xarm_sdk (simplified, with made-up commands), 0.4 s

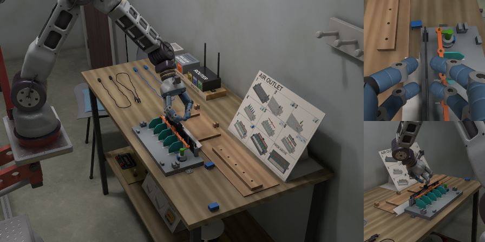R 788 -283 118, 0 -67 -74, -100 0 -1, 14, tips 18 -15 147, 18 15 146, -18 14 146, -18 -15 147. Base. Camera 175 -1574 980, 37 77 -52, 90 -44 -1
arm.set_servo_cartesian([787.8, -283.4, 118.0, -179.3, -42.4, -90.6])
arm.set_gripper_position(92)
arm.move_thumb(18.2, -14.8, 146.9)
arm.move_index(18.4, 14.8, 146.2)
arm.move_middle(-18.4, 14.1, 146.4)
arm.move_ring(-18.4, -14.6, 146.9)
base.move(0.0, 0.0, 0.0)

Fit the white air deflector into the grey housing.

arm.set_servo_cartesian([787.8, -283.4, 131.0, -179.3, -42.4, -90.6])
arm.set_gripper_position(95)
arm.move_index(18.4, 15.1, 146.2)
arm.move_middle(-18.4, 14.3, 146.4)
arm.move_ring(-18.4, -14.5, 147.0)
base.move(0.0, -0.1, 0.0)
